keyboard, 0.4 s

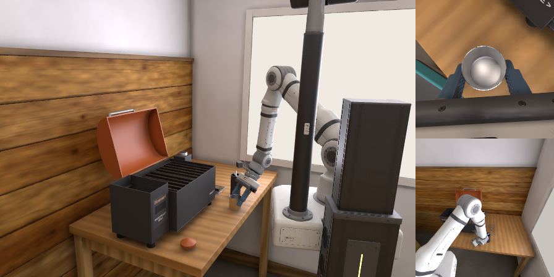R 136 590 1272, -53 81 -26, -44 0 90, 53. Base. Camera 631, 0 23 97, 100 -2 0

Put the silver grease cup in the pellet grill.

> a20 r31 w29 i1 q10 l1 x5
